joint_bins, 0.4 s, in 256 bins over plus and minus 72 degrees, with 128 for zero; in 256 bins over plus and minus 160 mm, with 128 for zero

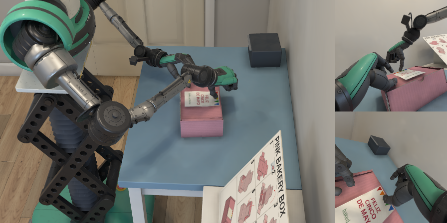R joints 53 36 -71 95 49 -38 22, 514 4 948, 10 23 -97, 75 63 23, 32, tips 15 14 124, 15 79 125, 7 43 75, -10 40 66, -21 39 60. L joints -3 45 -46 112 73 25 -22, 405 47 948, 59 -63 -51, -63 3 -77, 8, tips 15 -31 124, 15 -63 125, 7 -44 74, -10 -40 66, -21 -39 60. Torso joints 369. Base. Camera 493 -1341 2080, -9 73 -67, 100 8 -5

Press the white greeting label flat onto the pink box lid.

128 128 128 128 128 128 128 96 128 128 128 128 128 128 128 128 128 128 128 128 128 128 128 129 128 127 126 126 129 130 20 128 128 128 128 128 128 128 128 128 128 128 128 128 128 128 128 128 128 128
